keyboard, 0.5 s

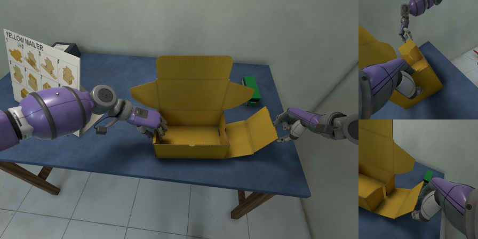R 307 460 305, -30 95 1, 1 0 100, 15, tips 15 26 124, 15 69 125, 7 44 71, -10 40 63. L -79 527 336, 21 98 0, -98 21 0, 4, tips 15 -36 123, 21 -54 125, 4 -55 125, -12 -57 121. Base. Head 0 52. Camera 584, 0 79 62, 100 0 0

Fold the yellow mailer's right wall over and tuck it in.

R> a70 r40 s11 l8 x2 index 0 -1 1 middle 0 0 1 ring 0 0 1 L> x4
